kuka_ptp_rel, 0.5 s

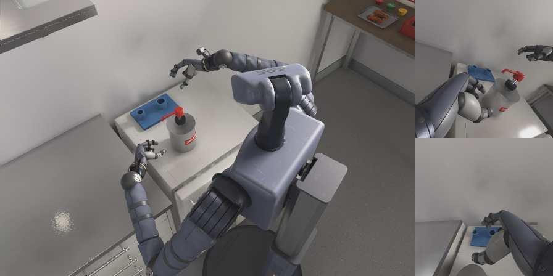R joints 38 60 -32 115 53 -53 85, 590 -227 293, 31 70 -65, 91 -41 0, 71, tips 15 4 124, 24 89 125, 6 90 125, -10 40 66, -21 40 60. L joints 16 29 -26 107 74 -47 32, 495 25 166, -19 -88 -44, -98 22 -2, 22, tips 15 -21 124, 15 -73 125, 6 -44 74, -10 -41 66, -21 -39 60. Torso joints 790. Base. Camera -149 509 1220, 39 -48 -79, -80 -60 -3

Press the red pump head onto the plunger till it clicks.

R: PTP_REL {A1 2.39, A2 -0.41, A3 0.14, A4 -3.60, A5 3.36, A6 -0.21, A7 -3.76}
R: GRIP(70.8)
L: PTP_REL {A1 0.01, A2 0.01, A3 0.01, A4 -0.04, A5 0.06, A6 0.00, A7 -0.05}
L: GRIP(22.3)
